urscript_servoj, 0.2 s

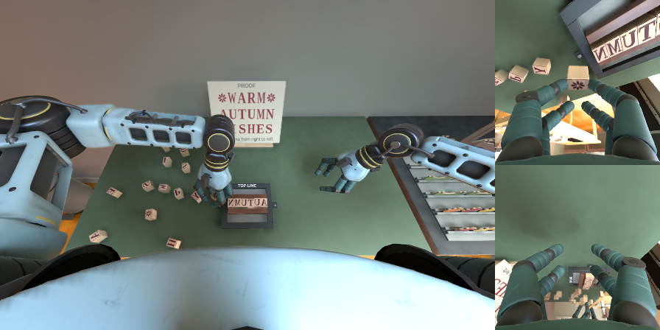R joints 94 88 -114 127 -81 62 29, 343 -256 91, -3 39 -92, -100 -7 0, 38, tips 19 -27 131, 19 27 131, -19 28 131, -19 -28 131. L joints 85 32 -101 119 99 -93 146, 281 105 104, -34 20 -92, -52 -86 0, 25, tips 19 21 131, 19 -20 131, -19 -12 129, -19 14 129. Torso joints 703. Base. Head 0 60. Camera 120 -1 586, 50 0 -87, 0 -100 0
servoj([1.6454, 1.5329, -1.9845, 2.2158, -1.4209, 1.0787, 0.5082]) # right
rq_move(167) # right
set_thumb([0.019, -0.027, 0.131]) # right
set_index([0.019, 0.027, 0.131]) # right
set_middle([-0.019, 0.028, 0.131]) # right
set_ring([-0.019, -0.028, 0.131]) # right
servoj([1.4830, 0.5609, -1.7608, 2.0770, 1.7243, -1.6276, 2.5460]) # left
rq_move(197) # left
set_thumb([0.019, 0.021, 0.131]) # left
set_index([0.019, -0.020, 0.131]) # left
set_middle([-0.019, -0.012, 0.129]) # left
set_ring([-0.019, 0.014, 0.129]) # left
set_torso([0.703])
set_base([0.000, 0.000, 0.0000])
set_head([-0.0009, 1.0498])

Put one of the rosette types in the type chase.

servoj([1.6453, 1.5360, -1.9846, 2.2178, -1.4207, 1.0779, 0.5068]) # right
set_middle([-0.019, 0.027, 0.131]) # right
set_ring([-0.019, -0.027, 0.131]) # right
servoj([1.4909, 0.2081, -1.7534, 1.8360, 1.6693, -1.7258, 2.1813]) # left
rq_move(230) # left
set_thumb([0.019, 0.016, 0.129]) # left
set_index([0.019, -0.012, 0.128]) # left
set_middle([-0.019, -0.012, 0.128]) # left
set_ring([-0.019, 0.014, 0.128]) # left
set_base([0.000, 0.000, -0.0001])
set_head([0.0010, 1.0492])
